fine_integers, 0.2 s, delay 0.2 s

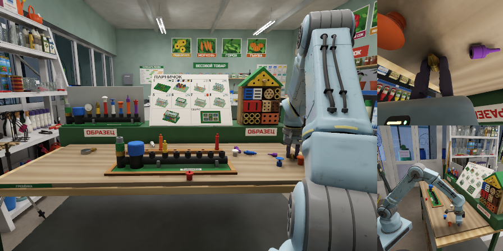R 271 -507 28, 3 -8 -100, 93 37 0, 16. Base. Camera 42 324 288, 67 -72 -18, -73 -69 0
27081,-50672,2808,17245,25343,-778,1645,0,0,0

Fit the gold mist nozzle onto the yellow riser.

27954,-49383,4610,17348,25484,-446,841,-11,-1,0
